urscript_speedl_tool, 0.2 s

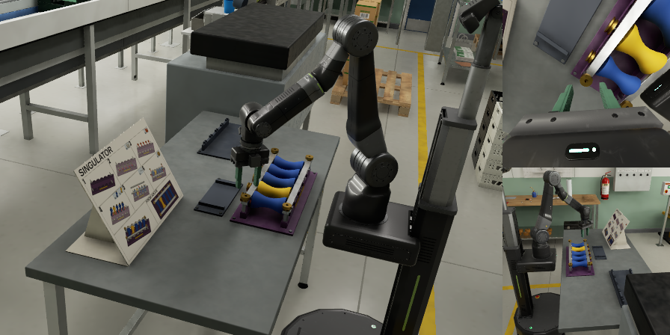R 60 783 1472, 0 100 0, 91 0 41, 50. Base. Camera 916, 4 44 90, 100 -9 0

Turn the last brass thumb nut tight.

speedl(in_tool([-0.004, 0.001, -0.204, 0.00, 0.00, 0.00]), a=5)
rq_move(139)
set_base([0.000, 0.000, 0.00])
